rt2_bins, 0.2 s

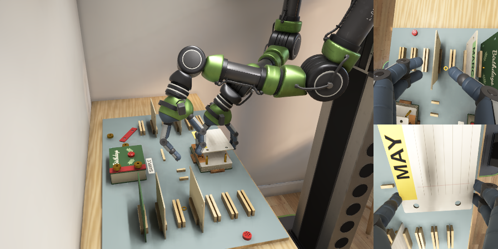R 421 15 914, 0 0 -100, -100 0 0, 104, tips 0 -61 146, 12 61 146, -12 60 147. L 561 192 1024, -17 46 -87, 98 0 -20, 39, tips 0 29 145, 12 -28 147, -12 -28 146. Base. Camera 726 867 1484, -21 -85 -48, -97 23 1

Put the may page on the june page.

0 128 128 124 124 125 128 74 128 128 128 128 128 128 128 128 128 128 128 128 128 128 128 137 128 138 128 128 118 128 128 118 128 128 128 128
